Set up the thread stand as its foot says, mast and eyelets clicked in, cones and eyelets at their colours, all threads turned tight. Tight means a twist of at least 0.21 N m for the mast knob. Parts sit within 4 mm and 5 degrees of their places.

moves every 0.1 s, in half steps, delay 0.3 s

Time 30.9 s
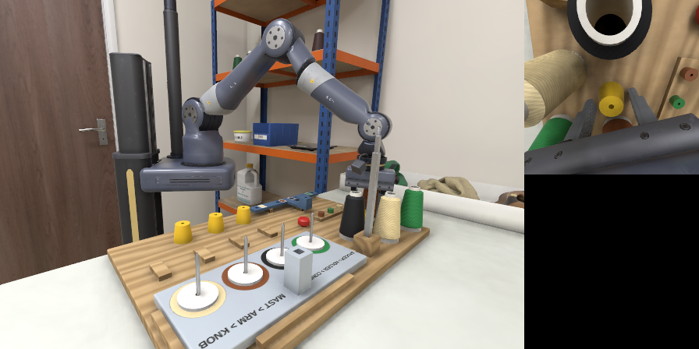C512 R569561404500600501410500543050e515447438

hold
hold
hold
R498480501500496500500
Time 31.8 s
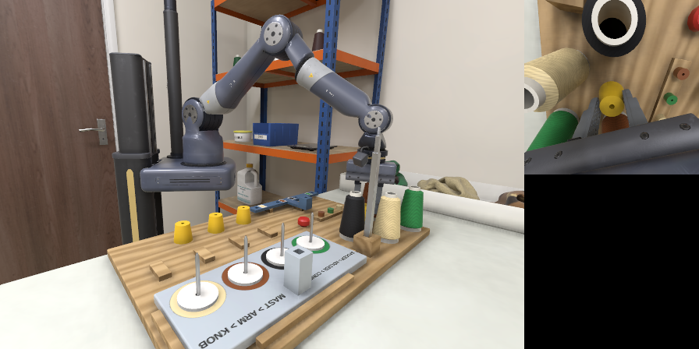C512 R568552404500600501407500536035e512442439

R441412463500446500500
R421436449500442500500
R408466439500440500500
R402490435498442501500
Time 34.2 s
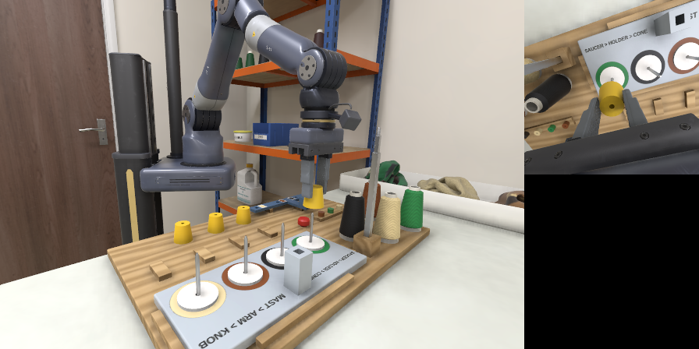C512 R526536370500600499423500436035e486430427

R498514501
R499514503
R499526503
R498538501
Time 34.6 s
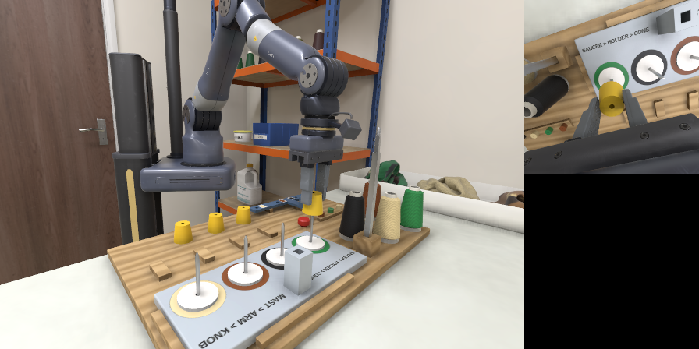C512 R526541370499600501423500436035e488432425

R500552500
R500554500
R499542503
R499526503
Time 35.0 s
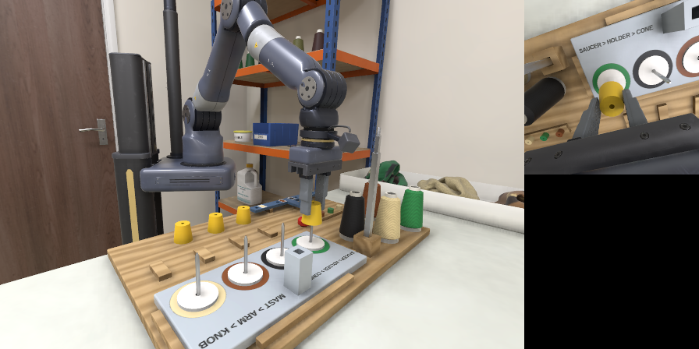C512 R526548370499600501423500436035e490436422

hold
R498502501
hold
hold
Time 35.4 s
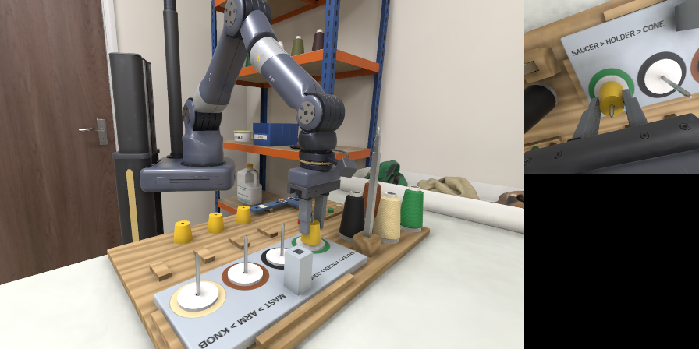C512 R526556370499600501423500436035e491440420

R498500501500500500512
hold
hold
R501498502
R501494502
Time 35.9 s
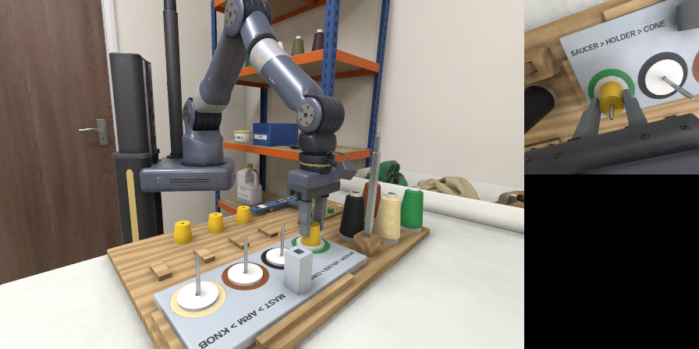C512 R526556370499600501423500436042e491440420

R501480502
R499464503
R496448506498502501500
R490444512498506501503
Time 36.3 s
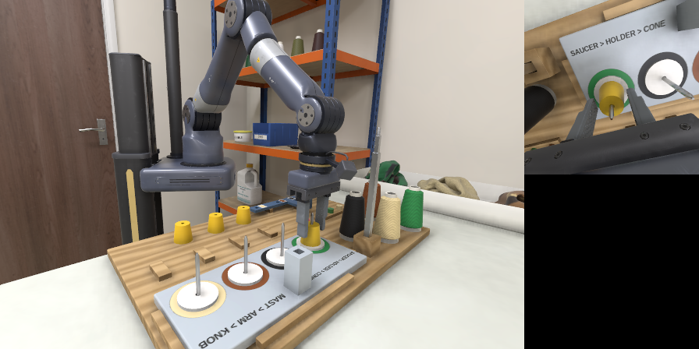C512 R526555370499600501423500436047e491439421

R470462533500510500500
R448488554500512500500
R430502574500518500500
R418506589500524500500
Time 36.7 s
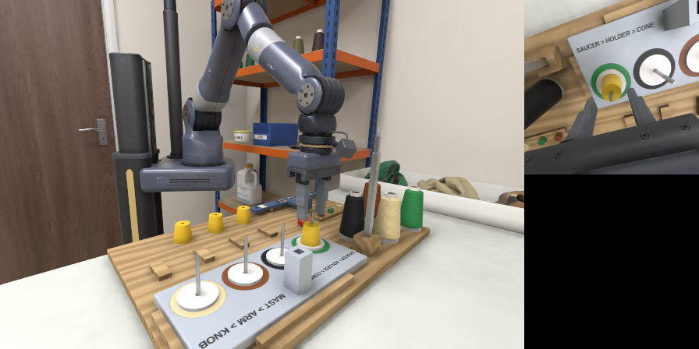C512 R524545372499600500421499438050e487431426

R412506594500526500500
R410508596500526500500
R415510590500522500500
R424514582500518500500
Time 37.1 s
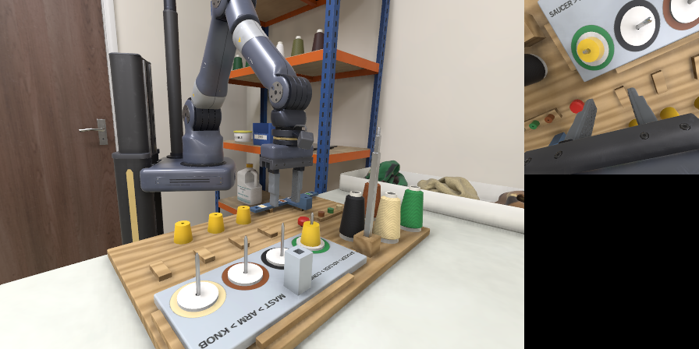C512 R509546389499600500413499451050e478421435

R449522556500512500500
R473526530
R491518510
hold
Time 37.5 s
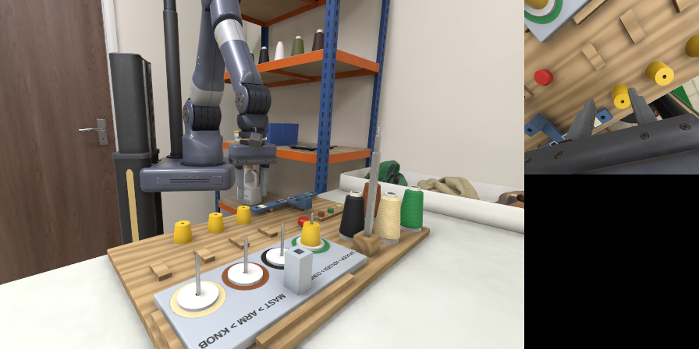C512 R491548408500600499406500465050e471415442

R500500500
hold
hold
hold
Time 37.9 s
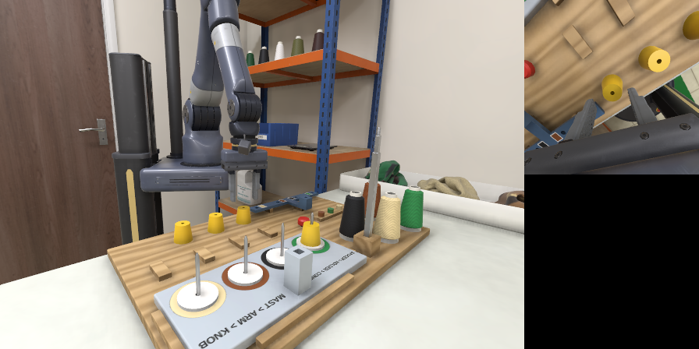C512 R489551410500600500406500466050e472416440

R500500500
R499500498
hold
R500500500
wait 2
R499520503500502500500
R499540503
R498546501
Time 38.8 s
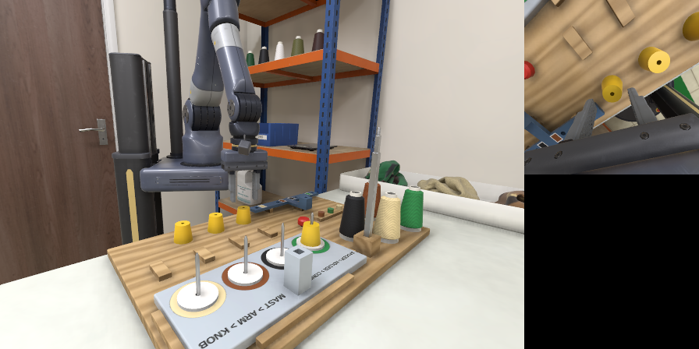C512 R489552409500600500406500466050e472416440

R498538501
R500522500500500500500
R500506500
hold
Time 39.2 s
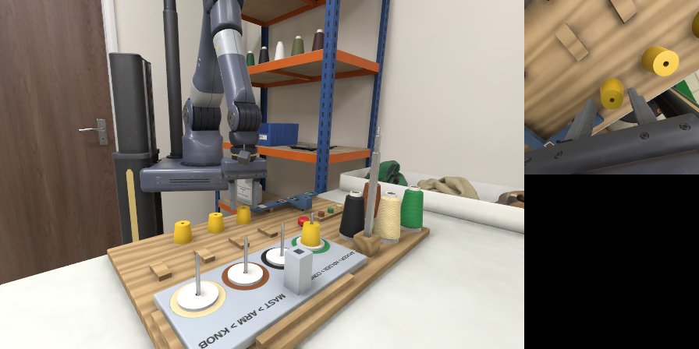C512 R489560410500600500406500467050e476422433

R498500501500500500481
R500500500
hold
hold
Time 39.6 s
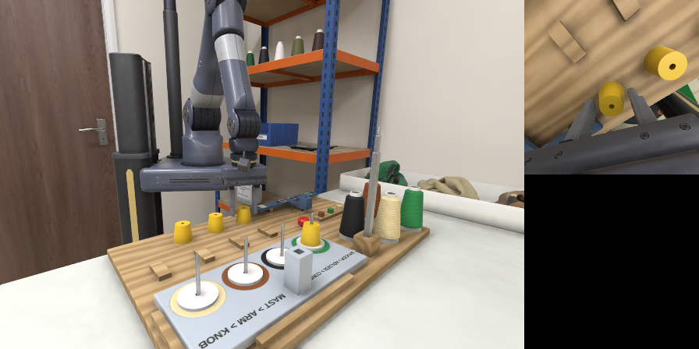C512 R489561410500600500406500467049e477422432

hold
hold
R501498502500500500495
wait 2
R498500501
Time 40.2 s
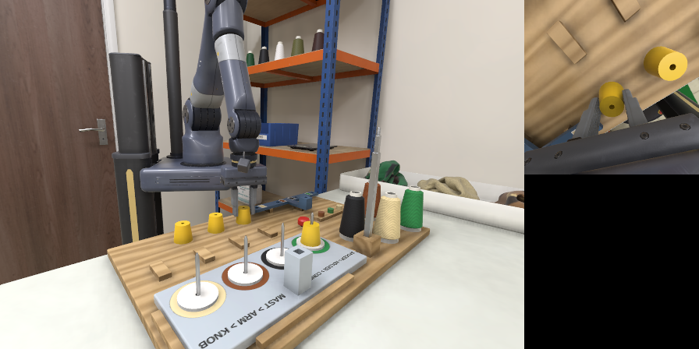C512 R489561410500600500406500467035e477422432

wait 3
R501478497500498500500
R503456492
R511442468500494500500
R524436439500488500500
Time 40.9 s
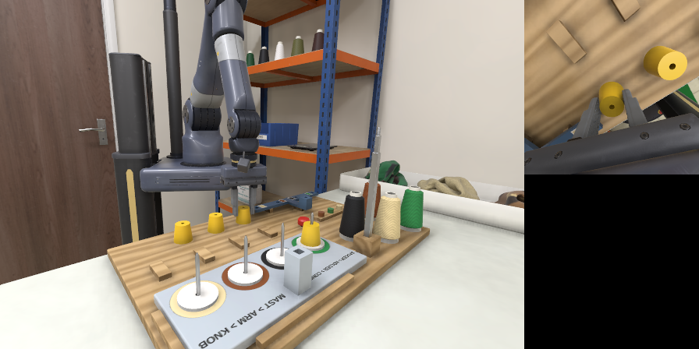C512 R489561410499600500406500466034e476421433

R534440416500484500500
R539448401500480500500
R541454390500478500500
R541456390500478500500
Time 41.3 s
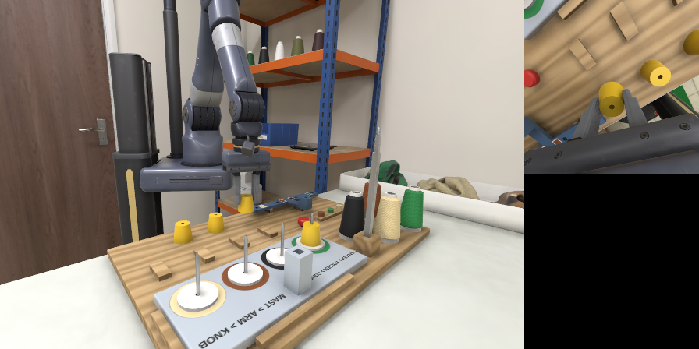C512 R493548400500600500408500460034e472417438

R543456394499478498500
R543456394499480498500
R536468409500484500500
R528486427498490501500
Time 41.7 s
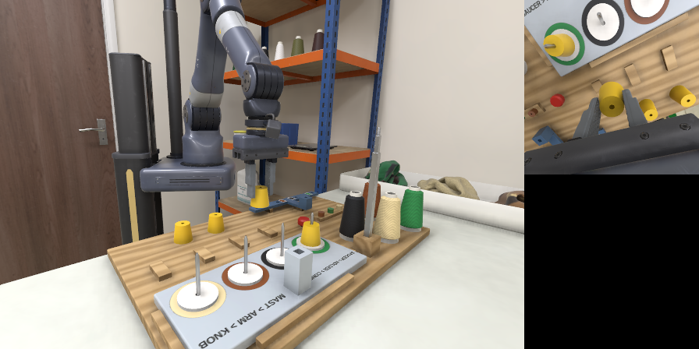C512 R502538376499600501416500446034e474423430

R516510458497494499500
R507526480
R502520495
hold
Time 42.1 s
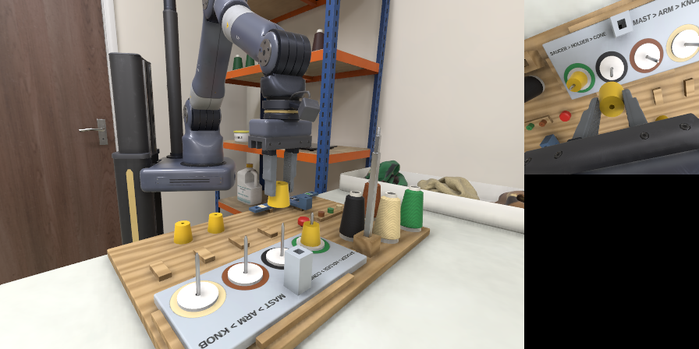C512 R509533358500600501422500437034e478431421

hold
R499498503500498500500
hold
hold
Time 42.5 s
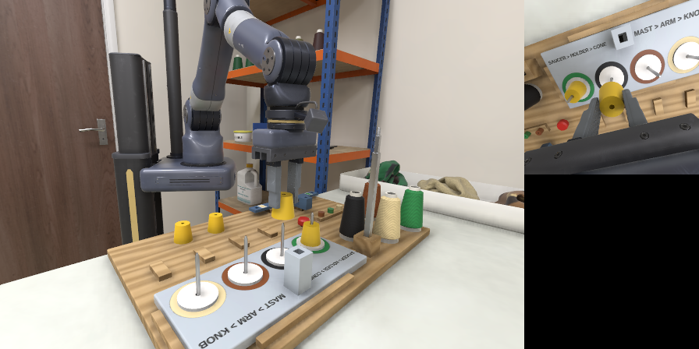C512 R510537357500600500423500437034e478432420

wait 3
R499498503
hold
hold
R501498502
hold
R501502502
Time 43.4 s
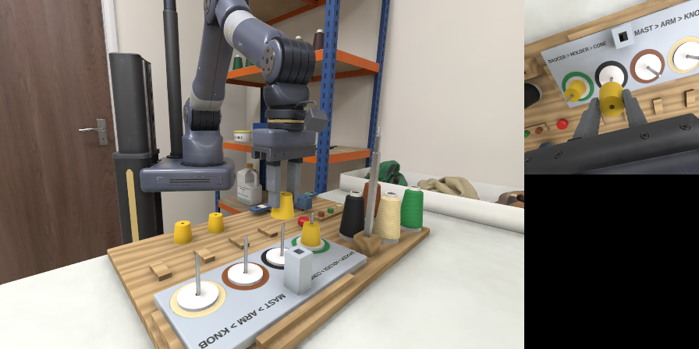C512 R510537357500600500423500436034e478432420

R503512501
R502518499499500503500
R500518500
R499514503
R499514503
R500520500
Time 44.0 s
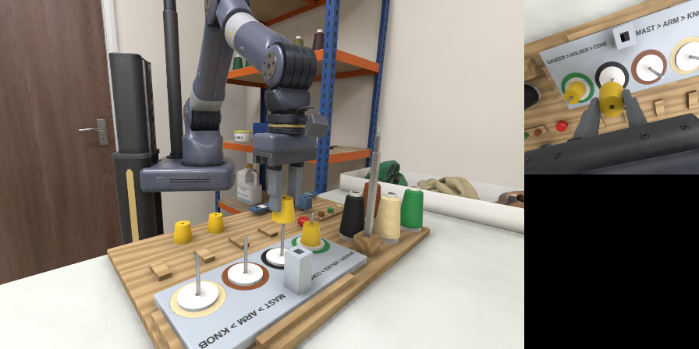C512 R510539357499600500423499436034e480433419

R500532500
R498544501
R499554503
R498550501
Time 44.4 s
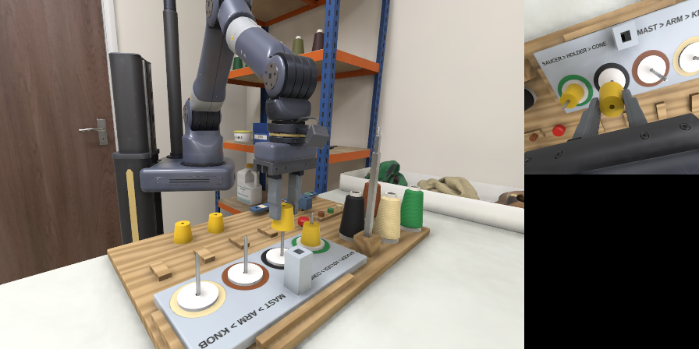C512 R510544357499600500423499436034e481436417

R500536500
R499520503
hold
hold
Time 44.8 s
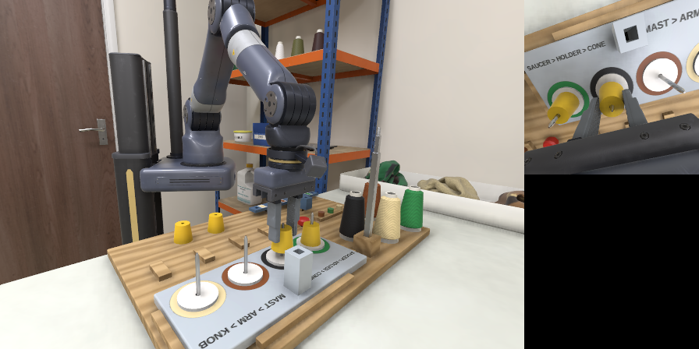C512 R510555357499600500423499436034e482441413

hold
R500498500500500500512
hold
hold
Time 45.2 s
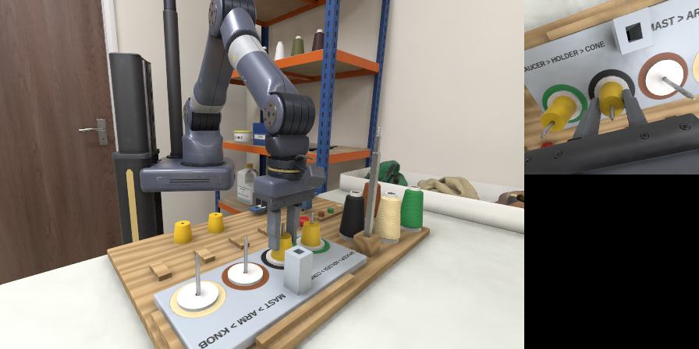C512 R510556357499600500423499436034e483441413

hold
R499496503
R499482503
R499464503
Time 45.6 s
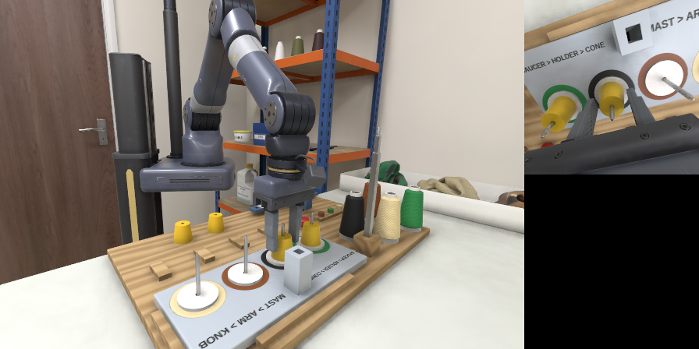C512 R510556357499600500423499436046e483441413

R496450506
R488446513500500500504
R468464534
R449490556
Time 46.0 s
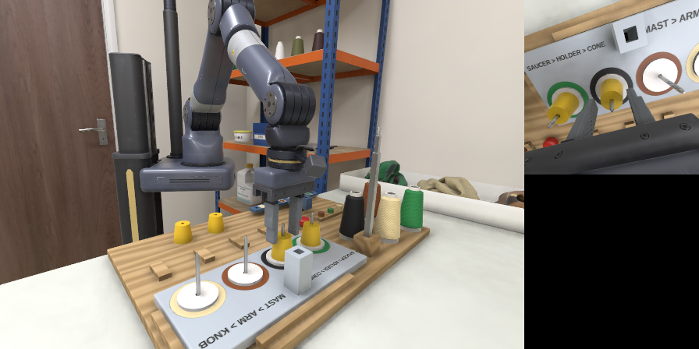C512 R510550357499600500423499436046e481438416

R430502576
R416504590499500498500
R412504594
R414504595502502499500
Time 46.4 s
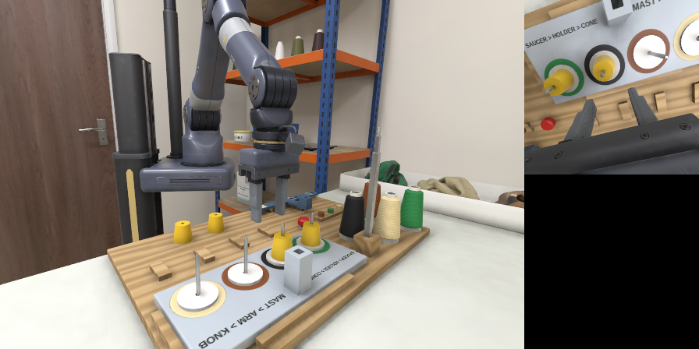C512 R499546368499600500423499436050e475428423

R419508591
R427512579
R452520553
R474524527
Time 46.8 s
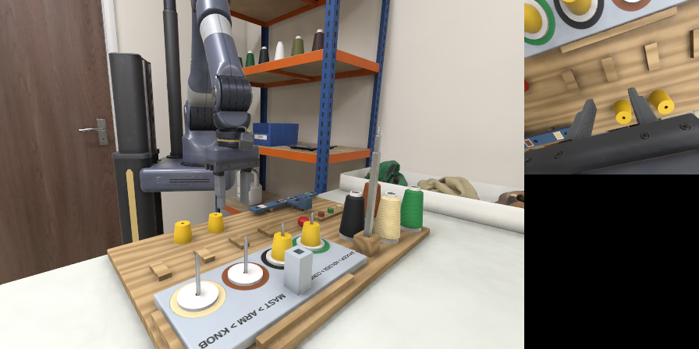C512 R480547388501600500423500437050e465418433

R491518510
hold
hold
hold
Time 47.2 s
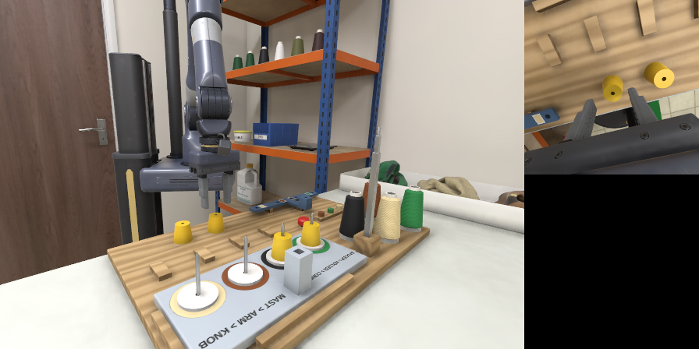C512 R473551396500600500423500437050e463418433

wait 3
R500500500
hold
hold
R500520500500498500500
R498540501
R498546501
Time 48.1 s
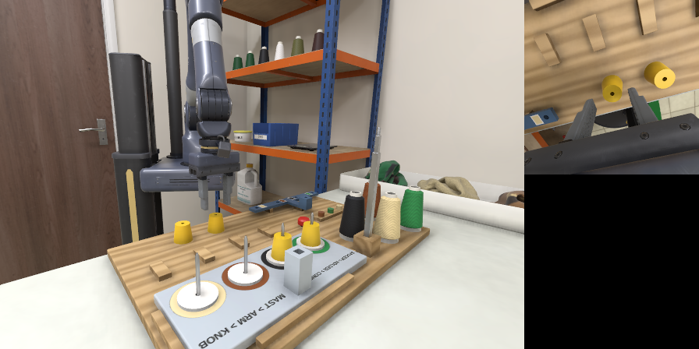C512 R473551396500600500423500437050e463418433

R499540503
R501524502
hold
hold
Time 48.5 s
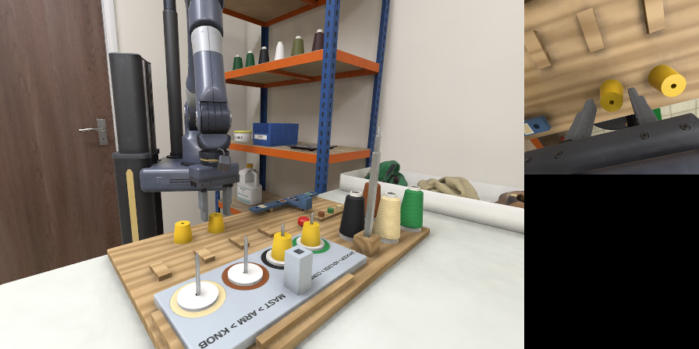C512 R473560396500600500423500436050e465423425

R500498500498500501480
hold
R500498500500500500500
hold
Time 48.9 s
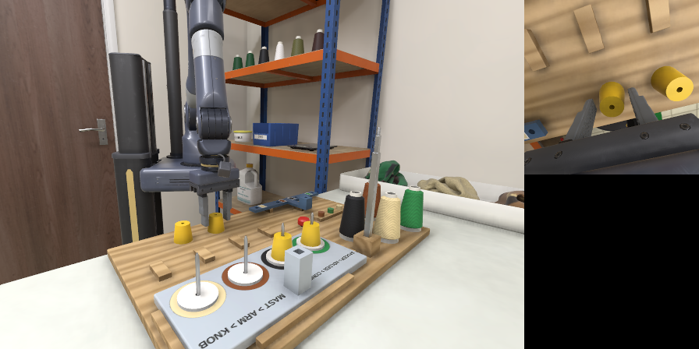C512 R473561396500600500423500436047e465424425

hold
R499500503
R499500503500500500494
hold
hold
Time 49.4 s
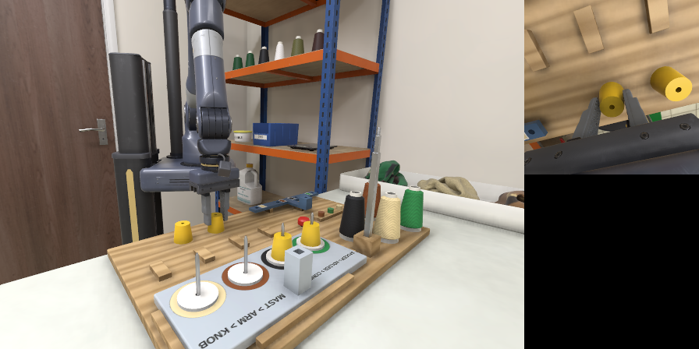C512 R473561396500600500423500436036e465424425

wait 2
R501480497
R505458492
R513438467
R524430439
R534434414
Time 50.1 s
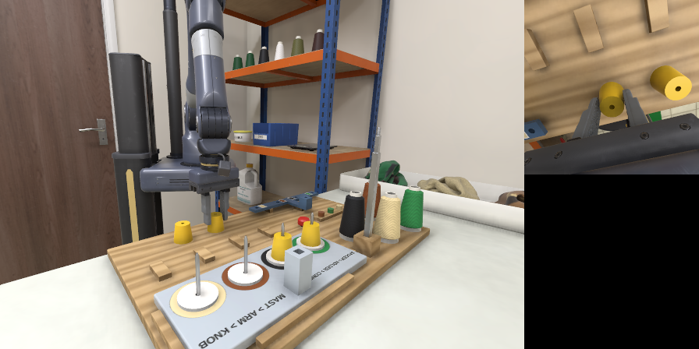C512 R473558395500600500423500436035e464421428

R541444401
R542452396
R542452396
R543452394
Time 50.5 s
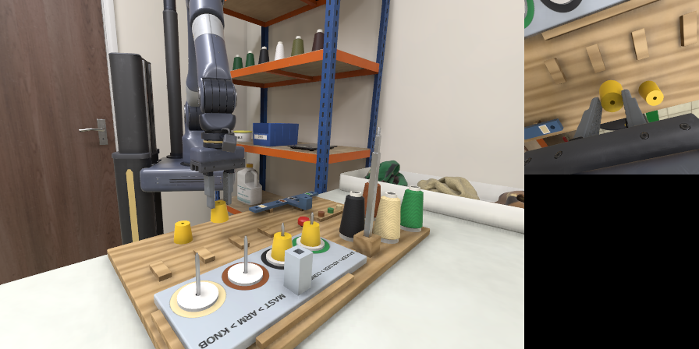C512 R479544380500600500423500436032e464420430

R540456397
R536474409
R530494427
R518516457
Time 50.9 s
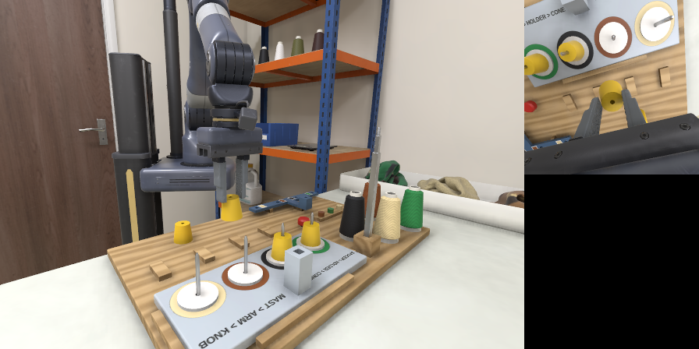C512 R488534357500600500423500436032e468428421

R507528480
R502520495
R500508500
hold
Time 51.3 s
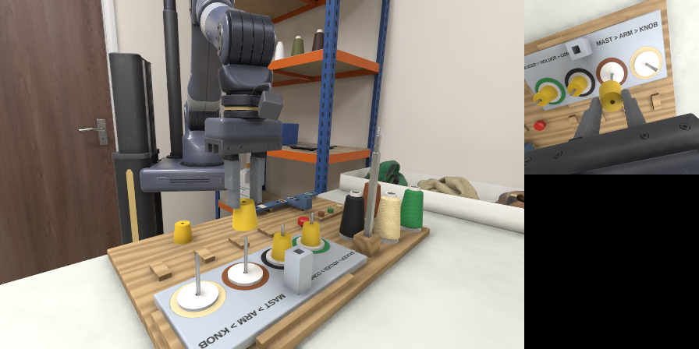C512 R493535343500600501423500436032e471436413

hold
hold
hold
R499496503
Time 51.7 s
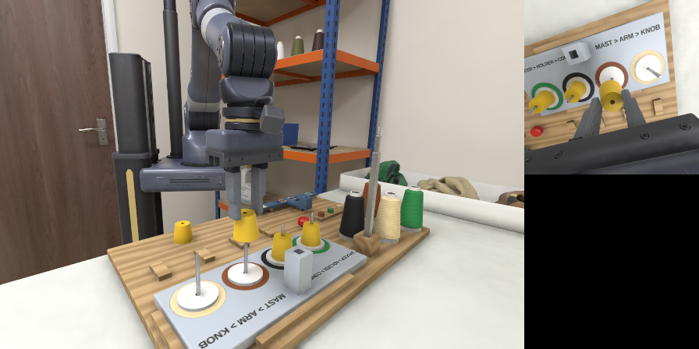C512 R494537343500600500423500436032e471436413

R500496504
hold
hold
hold
R502500499496500506500
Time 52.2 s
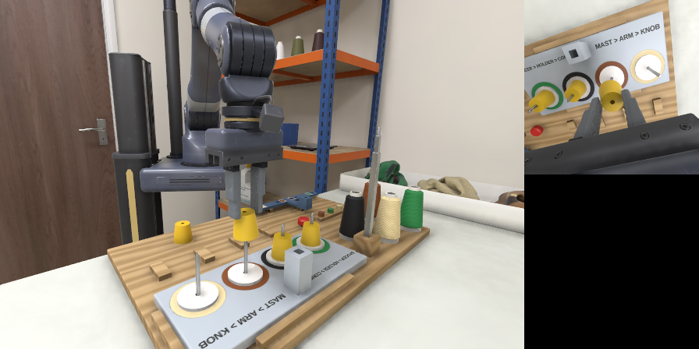C512 R494536343500600500423500436032e471436413

R503502497492500512500
R504506499494500511500
R500512500
R498526501498500501500
R499538503
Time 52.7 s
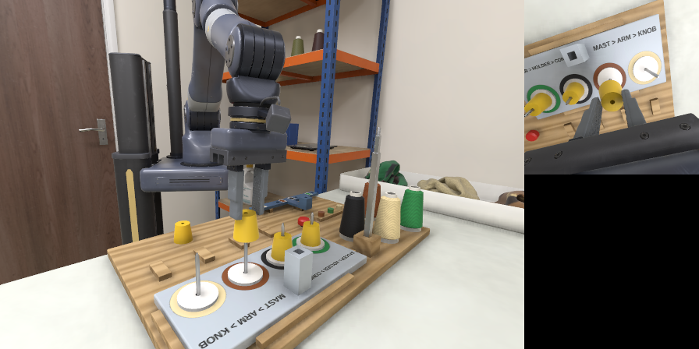C512 R494537343494600496423493436032e473436414

R499550503
R499556503
R499546503
R501528502
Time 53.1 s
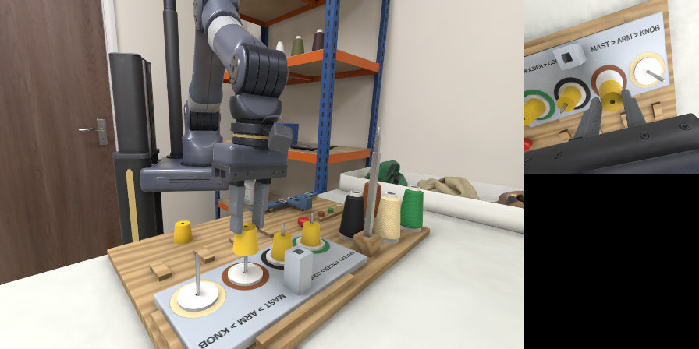C512 R494545343493600496424492436032e474440411

R501512502
hold
hold
R498498501500500500515
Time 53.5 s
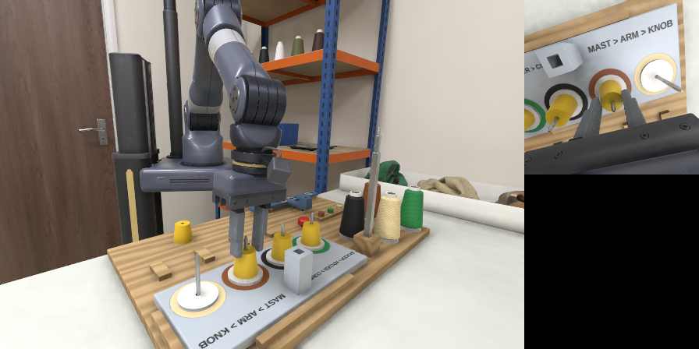C512 R494553343493600496424492436032e475443409

hold
hold
hold
R499488503
R500468504
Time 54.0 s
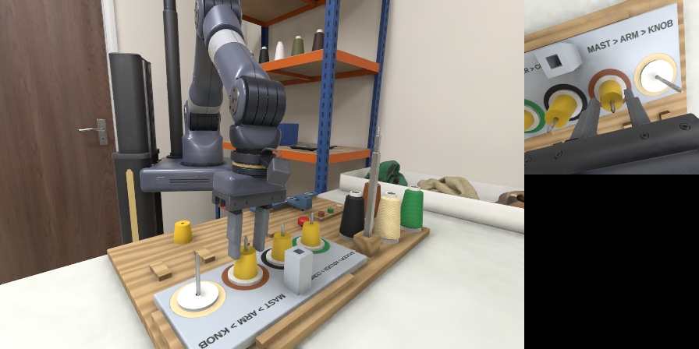C512 R494553343493600496424492436047e475443408

R487462518499500498503
R466476539501500497500
R442490561
R423498583503500497500
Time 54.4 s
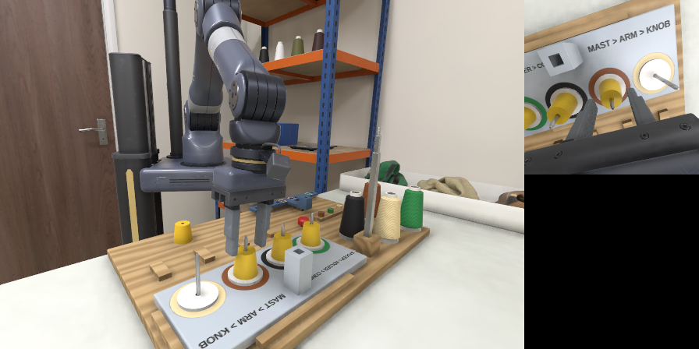C512 R494548343494600495424492436047e474439411

R411500598504500494500
R406500602504500494500
R409504599503500497500
R415508592503502497500
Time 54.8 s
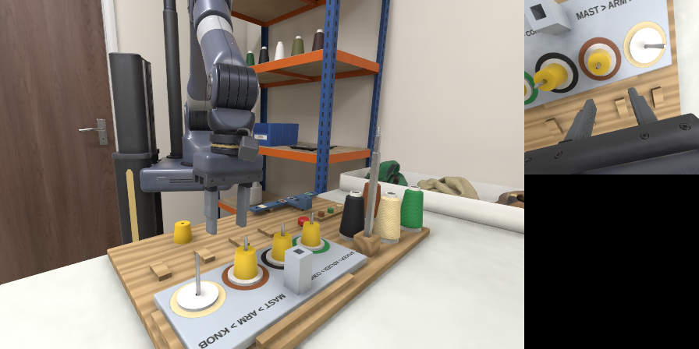C512 R480547358496600497423495436050e465428419

R432514573
R460522545502500499500
R484522521
R494512507
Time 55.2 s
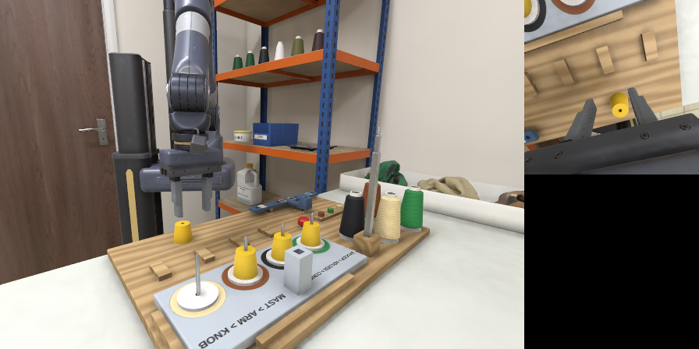C512 R460548379500600499423499437050e455420428

hold
hold
hold
hold
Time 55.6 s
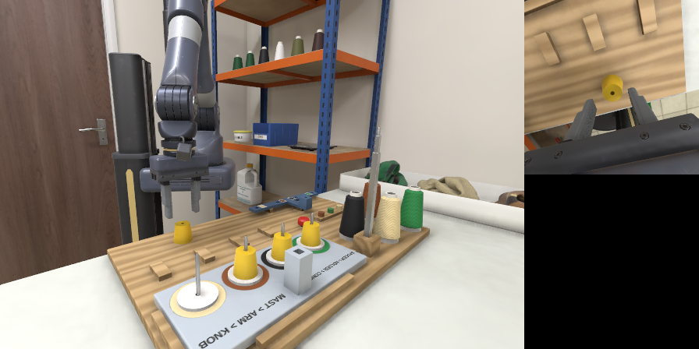C512 R457552383500600499423500436050e454421426

hold
R502500499
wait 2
R501500502
hold
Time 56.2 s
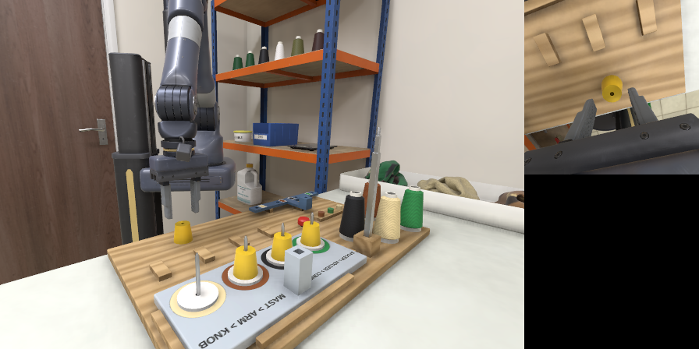C512 R457552382500600500423500436050e454421426

R501504502
R501520502502500499500
R498538501
R498544501
R499538503
R501522502
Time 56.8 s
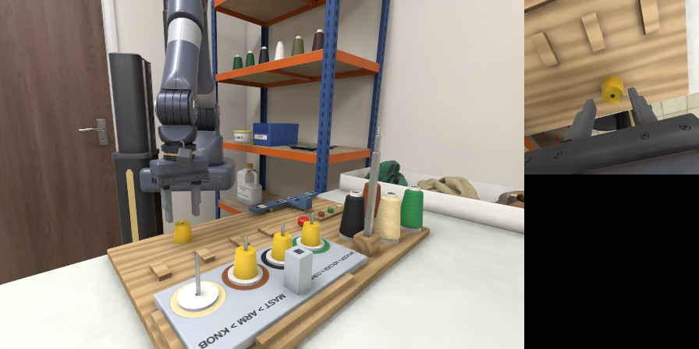C512 R457556382500600500423501436050e454424423

hold
hold
R501498502500500500480
hold
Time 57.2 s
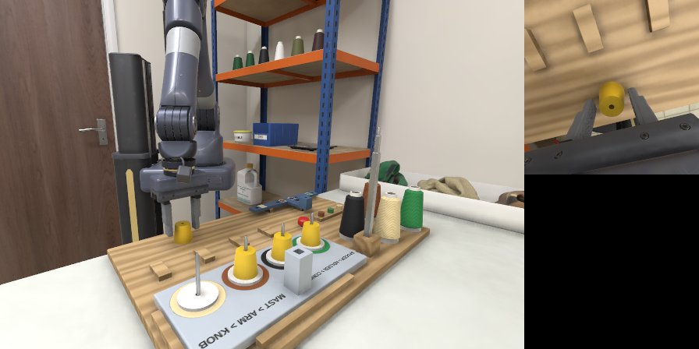C512 R457562382500600500423501436050e454427419

hold
hold
hold
hold
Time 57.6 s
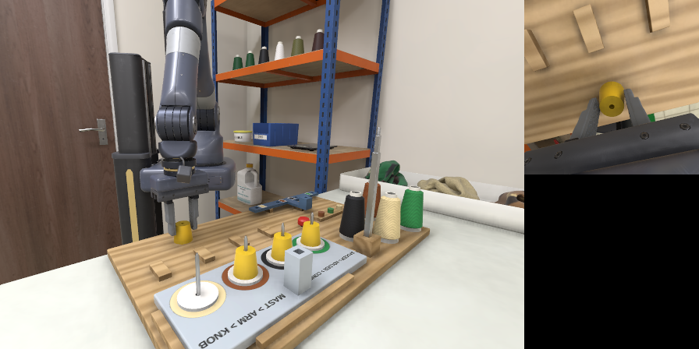C512 R457561382500600501423501436036e454427419

R501500502500500500494
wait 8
R500480500
R504458494
R514440469
R525436441
R534440416
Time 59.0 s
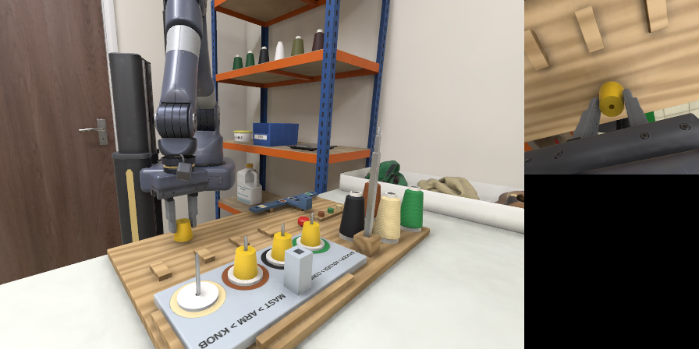C512 R457557382500600500423501436035e454424422

R541446399498500501500
R543454394
R542456392
R543456394
